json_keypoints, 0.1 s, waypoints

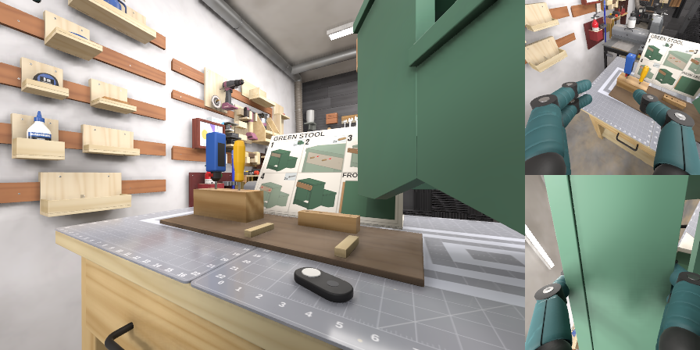R 548 -138 1320, 98 17 6, 6 1 -100, 94, tips 0 -52 150, 12 54 144, -12 64 147. L 333 390 1327, 85 30 -42, 33 -94 -1, 59, tips 0 38 145, 12 -37 147, -12 -37 146. Base. Head 25 0. Camera 191 38 1080, 91 42 0, 42 -91 0
{"right": {"points": [429.7, -158.6, 1312.7, 544.5, -138.9, 1376.4, 551.1, -138.0, 1263.1], "thumb": [0.0, -51.9, 149.9], "index": [11.5, 53.9, 144.3], "middle": [-11.5, 63.6, 147.0]}, "left": {"points": [230.0, 353.8, 1378.0, 345.5, 353.0, 1327.0, 319.6, 427.2, 1327.8], "thumb": [0.0, 38.4, 145.1], "index": [11.5, -37.3, 146.6], "middle": [-11.5, -37.4, 146.4]}, "base": [0.0, 0.0, 0.000], "head": [0.438, 0.000]}

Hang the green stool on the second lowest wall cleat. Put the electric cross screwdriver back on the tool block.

{"right": {"points": [425.1, -157.8, 1323.1, 539.5, -138.2, 1381.1, 546.7, -137.0, 1282.8], "thumb": [0.0, -25.0, 149.7], "index": [11.5, 22.8, 145.4], "middle": [-11.5, 35.2, 151.8]}, "left": {"points": [226.2, 353.7, 1378.4, 341.8, 352.9, 1327.6, 315.8, 427.3, 1328.4], "thumb": [0.0, 38.6, 145.1], "index": [11.5, -38.2, 146.6], "middle": [-11.5, -38.3, 146.4]}, "base": [-71.0, 20.2, 0.379], "head": [0.436, 0.001]}
